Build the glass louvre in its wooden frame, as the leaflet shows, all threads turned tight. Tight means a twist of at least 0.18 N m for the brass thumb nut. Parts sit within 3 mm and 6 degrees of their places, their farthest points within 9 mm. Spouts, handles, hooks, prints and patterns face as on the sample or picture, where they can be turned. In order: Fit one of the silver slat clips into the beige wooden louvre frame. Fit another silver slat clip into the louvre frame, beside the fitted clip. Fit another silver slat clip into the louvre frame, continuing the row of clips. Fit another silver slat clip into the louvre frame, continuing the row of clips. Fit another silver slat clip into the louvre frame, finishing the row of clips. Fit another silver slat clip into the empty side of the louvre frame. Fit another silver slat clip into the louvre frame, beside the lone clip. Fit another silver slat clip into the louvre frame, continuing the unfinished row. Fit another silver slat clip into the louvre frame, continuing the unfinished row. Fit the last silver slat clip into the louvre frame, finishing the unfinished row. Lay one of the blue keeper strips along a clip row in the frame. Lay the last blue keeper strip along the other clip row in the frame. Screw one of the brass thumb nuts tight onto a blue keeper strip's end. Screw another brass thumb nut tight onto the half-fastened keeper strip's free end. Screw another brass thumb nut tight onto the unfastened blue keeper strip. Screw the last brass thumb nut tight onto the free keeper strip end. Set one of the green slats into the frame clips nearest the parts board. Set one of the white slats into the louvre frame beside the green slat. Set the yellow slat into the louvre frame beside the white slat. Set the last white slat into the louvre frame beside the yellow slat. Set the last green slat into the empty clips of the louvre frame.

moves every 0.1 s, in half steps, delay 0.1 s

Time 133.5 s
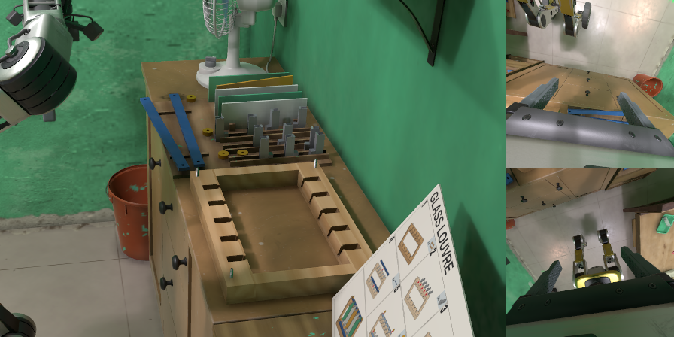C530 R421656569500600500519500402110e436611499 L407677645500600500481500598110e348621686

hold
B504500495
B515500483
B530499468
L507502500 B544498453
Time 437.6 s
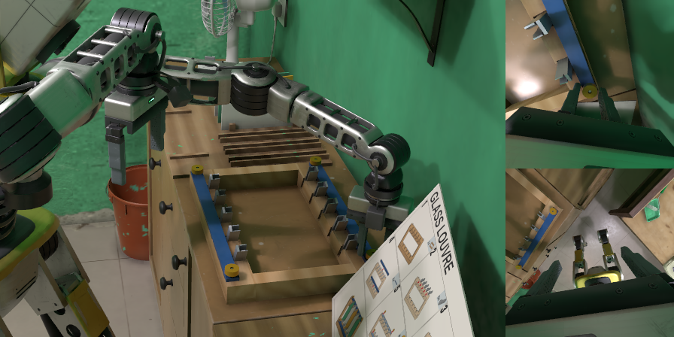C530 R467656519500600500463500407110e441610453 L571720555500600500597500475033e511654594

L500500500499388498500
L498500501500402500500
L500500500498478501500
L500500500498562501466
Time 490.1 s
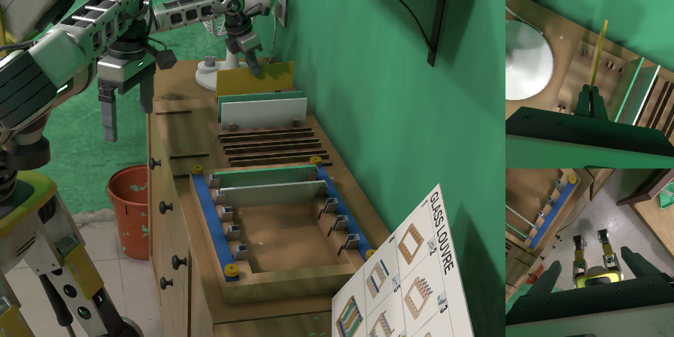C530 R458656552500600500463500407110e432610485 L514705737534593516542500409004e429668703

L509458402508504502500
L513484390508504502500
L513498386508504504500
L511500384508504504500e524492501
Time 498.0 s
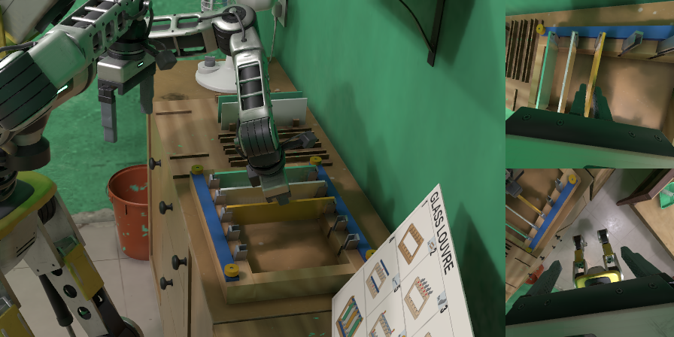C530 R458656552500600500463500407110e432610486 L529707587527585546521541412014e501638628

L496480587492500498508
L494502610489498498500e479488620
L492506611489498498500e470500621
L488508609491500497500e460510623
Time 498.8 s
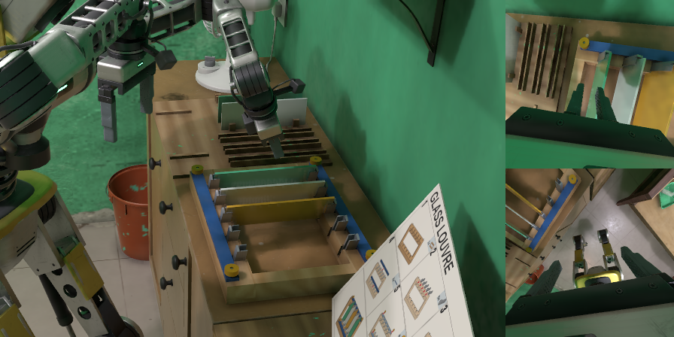C530 R458656552500600500463500407110e432610485 L526704628530589533524527407022e488637673

L491508609492500498500
L491508609491498497500
L491506609491498497500
L491506609489500498500
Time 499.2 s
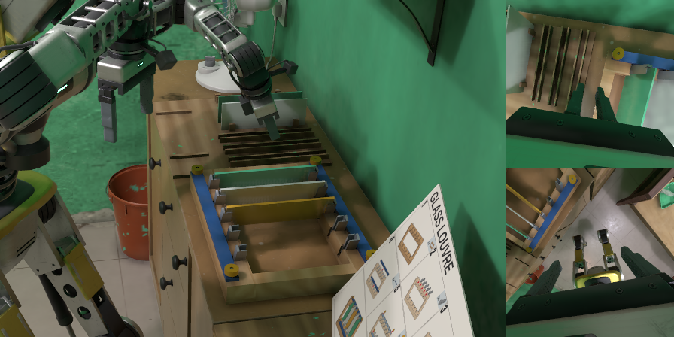C530 R458656552500600500463500407110e433610485 L524706651532591527524519405022e468647694

L491506609489500498500
L492506611491498497500
L492506611491498497500
L491506609491500497500e425540507
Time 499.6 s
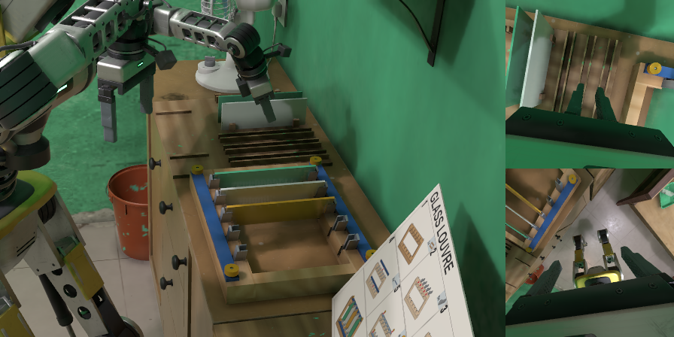C530 R458656552500600500463500407110e433610485 L522707675533592519525511404022e446660703

L490506608491500497500e436536502
L493506605491500497500e451528499
L492506599492500498500e467520498
L495504575493500497500
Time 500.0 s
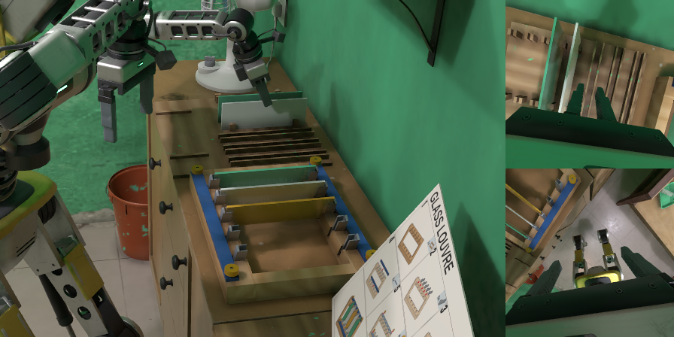C530 R458656552500600500463500407110e432610485 L520708698535593512525503403022e432667704

L496502548
L498500526
L499500513500500500500
L499500506
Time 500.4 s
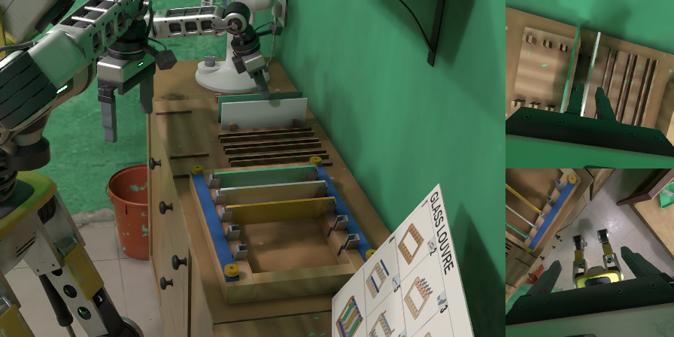C530 R458656552500600500463500407110e432610485 L520708707536593510525501403022e428669703

hold
L500500500
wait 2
L502516499498498501500
L503534501
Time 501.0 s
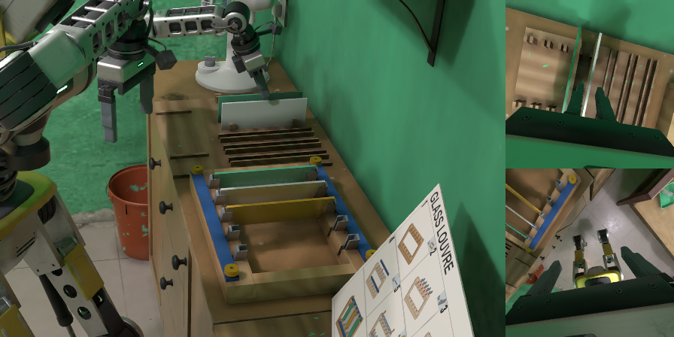C530 R458656552500600500463500407110e432610486 L519708708536593510525501403022e428669703

L501542502
L500538500e496510498
L500526500
L500514500
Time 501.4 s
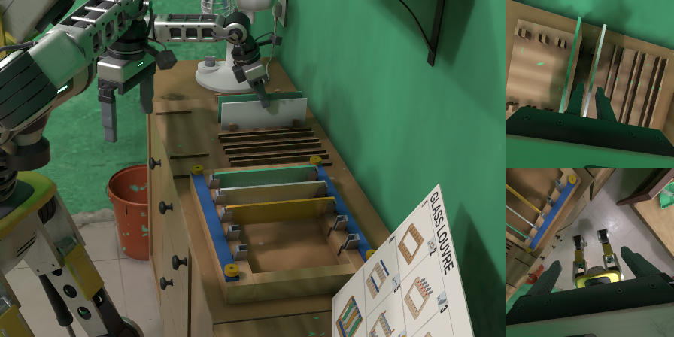C530 R458656552500600500463500407110e432610486 L520716708536593510526500403022e428669703

L500506500
hold
hold
L500500500500500500477
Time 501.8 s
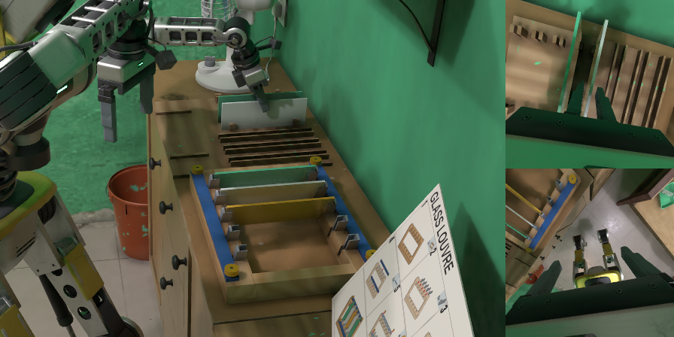C530 R458656552500600500463500407110e432610485 L520718708536593510526500403022e428670703

hold
hold
hold
L500498500
L500482500
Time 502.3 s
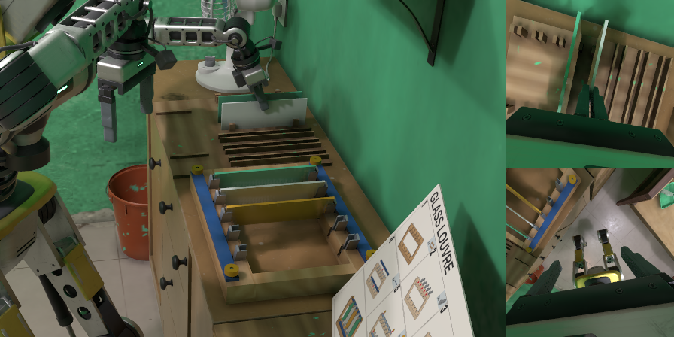C530 R458656552500600500463500407110e432610485 L520718708536593510526500403004e428670703

L499462498
L502430489502500499500
L502410474e516490502
L507418445506500501500e527490501
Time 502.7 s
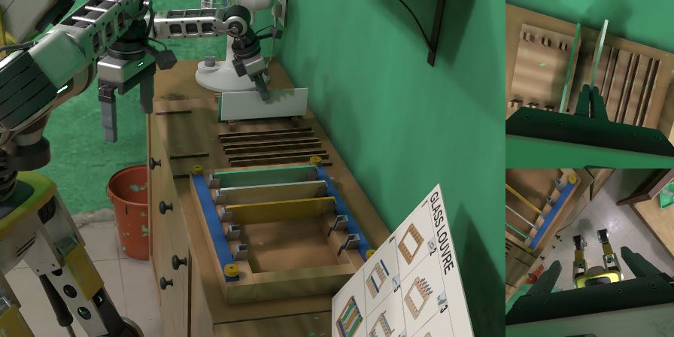C530 R458656552500600500463500407110e432610486 L520708706536593510526500403004e429668703

L509444417508500502500e533482502
L512470396508500502500e540476502
L512486391508500502500e552472499
L510494390509502503500e560472496
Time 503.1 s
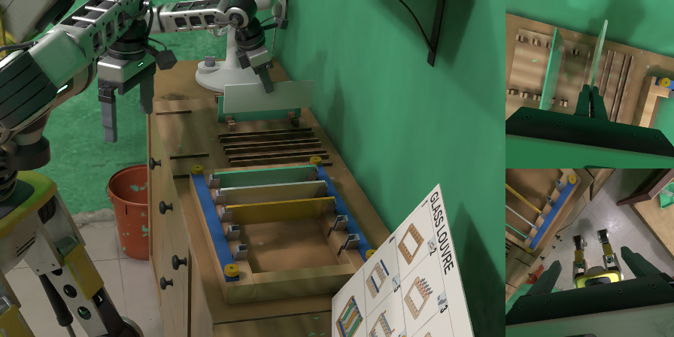C530 R458656552500600500463500407110e433610485 L522698688535593515526506404004e435665704

L510496390509502503500
L512494388508500502500
L510494390508500502500
L510494390508502502500
